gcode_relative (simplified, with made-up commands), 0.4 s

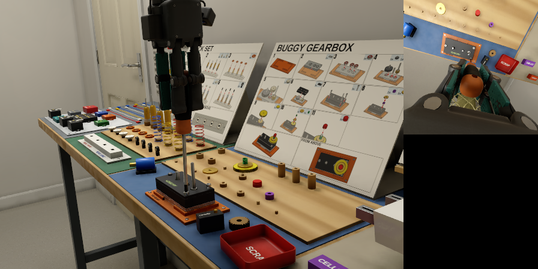R 676 -109 195, 0 0 -100, -33 -94 0, 30. Camera 213 -556 291, 73 64 -24, 65 -76 -6

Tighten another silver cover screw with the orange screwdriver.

G91 G1 X-1.7 Y-1.4 Z-0.1 A0.3 B0.2 C-44.6 S20.9
